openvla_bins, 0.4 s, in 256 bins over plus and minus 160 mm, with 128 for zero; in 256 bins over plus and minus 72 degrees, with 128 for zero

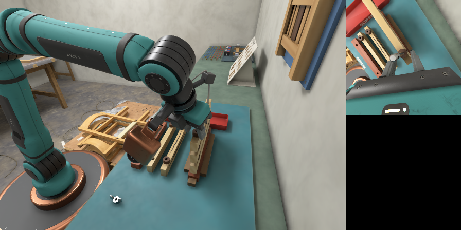R 61 45 474, 31 59 74, 74 33 -58, 38. Camera 1270, -4 -84 -54

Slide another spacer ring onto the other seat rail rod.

98 115 144 128 128 128 89
